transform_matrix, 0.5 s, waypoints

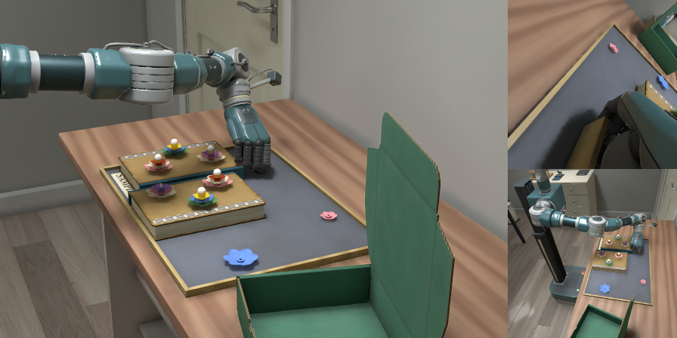R 646 -67 825, -5 -1 -100, 6 -100 0, 3, tips 17 33 107, 18 59 108, 6 43 74, -10 40 66, -21 39 60. Base. Camera 12 -1523 1530, 37 84 -40, 92 -40 -1
matrix: 0.997 0.059 -0.051 0.646 0.059 -0.998 -0.006 -0.067 -0.051 0.003 -0.999 0.825; gripper: 0.003; thumb: 0.017 0.033 0.107; index: 0.018 0.059 0.108; middle: 0.006 0.043 0.074; ring: -0.010 0.040 0.066; little: -0.021 0.039 0.060
base: 0.000 0.000 0.000

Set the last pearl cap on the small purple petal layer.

matrix: 0.997 0.059 -0.050 0.645 0.059 -0.998 -0.006 -0.066 -0.050 0.003 -0.999 0.830; gripper: 0.000; thumb: 0.019 0.038 0.104; index: 0.019 0.055 0.105; middle: 0.006 0.043 0.069; ring: -0.010 0.040 0.061; little: -0.020 0.039 0.054
